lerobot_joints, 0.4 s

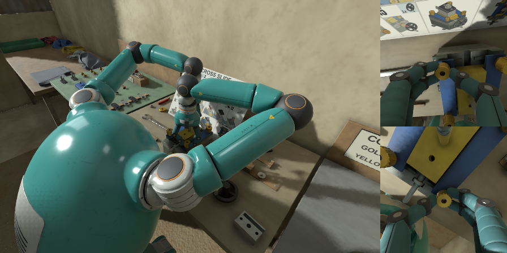R joints 130 55 -70 134 -66 87 -22, 298 -54 957, 0 0 -100, 66 -75 0, 13, tips 0 -17 145, 12 13 146, -12 13 146. L joints 131 54 -80 110 -70 88 -15, 430 45 958, -1 0 -100, -16 -99 0, 12, tips 0 16 145, 12 -15 146, -12 -13 146. Torso joints 377. Base. Camera -96 -437 1453, 58 54 -61, 69 -72 2
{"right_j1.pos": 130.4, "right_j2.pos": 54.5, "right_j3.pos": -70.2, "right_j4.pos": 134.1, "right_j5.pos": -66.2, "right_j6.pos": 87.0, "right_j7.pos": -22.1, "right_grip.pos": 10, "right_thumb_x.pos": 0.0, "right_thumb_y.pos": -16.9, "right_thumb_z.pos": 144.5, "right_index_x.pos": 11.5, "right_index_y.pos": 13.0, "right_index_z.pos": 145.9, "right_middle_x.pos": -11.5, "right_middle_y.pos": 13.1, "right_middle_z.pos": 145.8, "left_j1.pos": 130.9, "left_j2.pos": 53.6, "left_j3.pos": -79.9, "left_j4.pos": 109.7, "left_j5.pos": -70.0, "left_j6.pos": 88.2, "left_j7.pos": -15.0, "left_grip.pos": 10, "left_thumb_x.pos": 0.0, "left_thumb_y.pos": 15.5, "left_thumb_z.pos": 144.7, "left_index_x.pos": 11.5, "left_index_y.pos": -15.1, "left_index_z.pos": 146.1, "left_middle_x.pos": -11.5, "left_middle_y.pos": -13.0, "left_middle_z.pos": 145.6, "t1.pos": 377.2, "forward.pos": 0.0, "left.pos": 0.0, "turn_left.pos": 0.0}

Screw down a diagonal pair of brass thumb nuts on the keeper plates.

{"right_j1.pos": 131.1, "right_j2.pos": 54.7, "right_j3.pos": -71.0, "right_j4.pos": 134.1, "right_j5.pos": -66.0, "right_j6.pos": 86.4, "right_j7.pos": -15.0, "right_grip.pos": 0, "right_thumb_x.pos": 0.0, "right_thumb_y.pos": 20.8, "right_thumb_z.pos": 120.0, "right_index_x.pos": 11.5, "right_index_y.pos": -18.0, "right_index_z.pos": 127.9, "right_middle_x.pos": -11.5, "right_middle_y.pos": -17.4, "right_middle_z.pos": 128.6, "left_j1.pos": 130.9, "left_j2.pos": 53.7, "left_j3.pos": -79.8, "left_j4.pos": 109.7, "left_j5.pos": -69.9, "left_j6.pos": 88.1, "left_j7.pos": -15.2, "left_grip.pos": 0, "left_thumb_x.pos": 0.0, "left_thumb_y.pos": -22.7, "left_thumb_z.pos": 119.1, "left_index_x.pos": 11.5, "left_index_y.pos": 17.1, "left_index_z.pos": 128.2, "left_middle_x.pos": -11.5, "left_middle_y.pos": 15.3, "left_middle_z.pos": 129.9, "t1.pos": 377.2, "forward.pos": 0.0, "left.pos": -0.1, "turn_left.pos": 0.0}
